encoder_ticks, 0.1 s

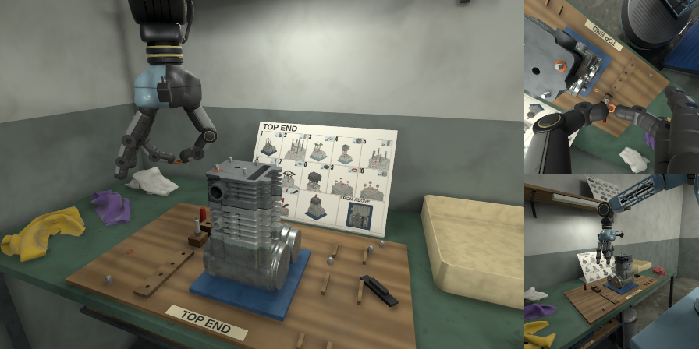R joints 63 41 87 114 -44 70 -86, 604 -1 269, 1 0 -100, -61 79 0, 8, tips 0 -17 158, 30 97 176, 0 14 160, -30 95 176. Torso joints 455. Base. Camera 204 -407 442, 82 45 -35, 48 -88 -1
2765,2512,3041,3345,1546,2842,1064,8,0,-17,158,30,97,176,0,14,160,-30,95,176,455,0,0,2048

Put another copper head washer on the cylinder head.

2845,2514,3068,3316,1555,2885,987,0,0,-13,155,30,97,176,0,8,156,-30,96,176,455,0,0,2048
